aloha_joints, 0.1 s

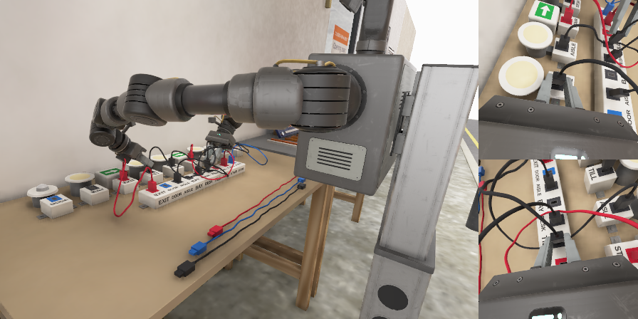R joints 95 26 -117 90 -25 22 73, 572 -48 80, -2 68 -73, 100 2 -1, 23. L joints 86 15 -115 35 -33 60 50, 715 135 76, 0 -76 -65, -100 0 0, 23. Torso joints 745. Base. Camera -102 756 400, 53 -80 -28, -82 -57 7
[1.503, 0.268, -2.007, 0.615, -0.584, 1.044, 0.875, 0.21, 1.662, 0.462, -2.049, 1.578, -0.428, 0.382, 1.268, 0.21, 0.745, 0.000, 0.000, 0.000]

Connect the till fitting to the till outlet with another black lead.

[1.479, 0.240, -2.030, 0.553, -0.559, 1.076, 0.880, 0.00, 1.638, 0.453, -2.056, 1.553, -0.423, 0.379, 1.252, 0.00, 0.744, 0.000, 0.000, 0.000]
